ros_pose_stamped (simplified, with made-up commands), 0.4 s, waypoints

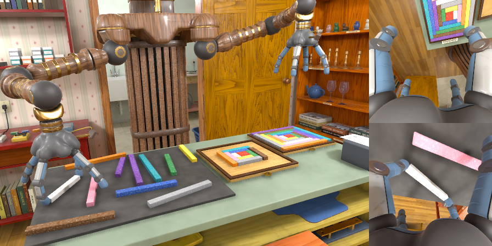R 647 -487 28, 0 0 -100, 86 -51 0, 140, tips 0 -82 179, 138 0 163, 0 78 179, -138 0 164. L 465 552 298, 0 0 -100, 57 -82 0, 195, tips 0 110 179, 110 0 179, 0 -110 179, -110 0 179. Camera 1461 -349 418, -91 30 -27, 32 95 -4
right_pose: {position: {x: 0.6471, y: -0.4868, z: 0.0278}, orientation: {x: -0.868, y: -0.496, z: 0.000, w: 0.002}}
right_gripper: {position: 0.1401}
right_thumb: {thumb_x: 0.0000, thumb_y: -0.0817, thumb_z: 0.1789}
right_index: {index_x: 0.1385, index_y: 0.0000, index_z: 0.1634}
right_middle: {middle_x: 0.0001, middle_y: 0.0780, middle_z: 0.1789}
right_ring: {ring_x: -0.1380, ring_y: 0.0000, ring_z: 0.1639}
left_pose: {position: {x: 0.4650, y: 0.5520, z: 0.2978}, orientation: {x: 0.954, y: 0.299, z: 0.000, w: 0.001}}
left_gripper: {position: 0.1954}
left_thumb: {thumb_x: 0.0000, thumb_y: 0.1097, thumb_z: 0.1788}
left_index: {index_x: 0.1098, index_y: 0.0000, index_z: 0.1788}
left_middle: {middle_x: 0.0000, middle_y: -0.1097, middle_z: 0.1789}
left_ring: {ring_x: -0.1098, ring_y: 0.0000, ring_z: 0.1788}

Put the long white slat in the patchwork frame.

right_pose: {position: {x: 0.6475, y: -0.4855, z: 0.0504}, orientation: {x: -0.865, y: -0.501, z: -0.001, w: 0.001}}
right_gripper: {position: 0.1257}
right_thumb: {thumb_x: 0.0000, thumb_y: -0.0766, thumb_z: 0.1790}
right_index: {index_x: 0.1273, index_y: 0.0000, index_z: 0.1709}
right_middle: {middle_x: 0.0001, middle_y: 0.0714, middle_z: 0.1789}
right_ring: {ring_x: -0.1283, ring_y: 0.0000, ring_z: 0.1706}
left_pose: {position: {x: 0.4644, y: 0.5522, z: 0.2977}, orientation: {x: 0.954, y: 0.299, z: 0.000, w: 0.001}}
